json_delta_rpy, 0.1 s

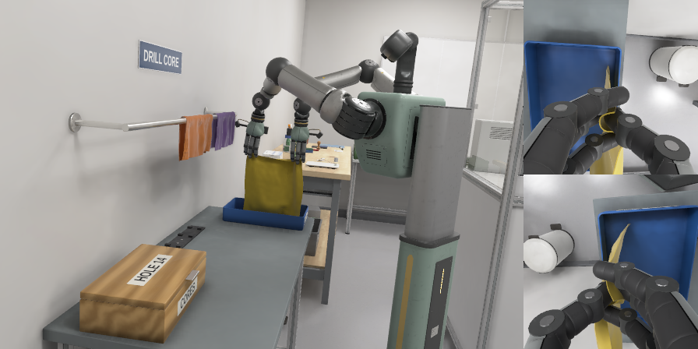R 525 -17 269, 7 -8 -99, -60 80 -11, 0, tips 0 -4 144, 23 -6 143, 0 9 150, -23 -4 143. L 693 106 274, 17 0 -99, 58 -81 10, 0, tips 0 3 144, 23 6 143, 0 -11 149, -23 5 143. Base. Camera -801 1431 534, 72 -67 -17, -67 -74 7

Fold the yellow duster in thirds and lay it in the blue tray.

{"right": {"position": {"x": -2.6, "y": 3.7, "z": -1.6}, "rotation": {"roll": 0.0, "pitch": 0.0, "yaw": 0.3}}, "left": {"position": {"x": -3.0, "y": 3.9, "z": -2.0}}}
